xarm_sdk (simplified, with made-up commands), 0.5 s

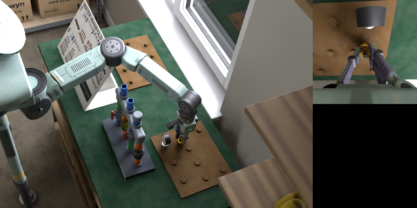R 778 -219 796, 0 0 -100, 2 100 0, 22. Base. Camera 121 -1113 2431, 30 53 -79, 91 -40 8
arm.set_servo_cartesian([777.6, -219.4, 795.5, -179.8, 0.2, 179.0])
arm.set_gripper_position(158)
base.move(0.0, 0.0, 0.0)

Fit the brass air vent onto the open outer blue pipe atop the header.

arm.set_servo_cartesian([770.6, -215.0, 856.3, -179.8, 0.2, 179.0])
arm.set_gripper_position(3)
base.move(-0.2, 0.2, 0.0)
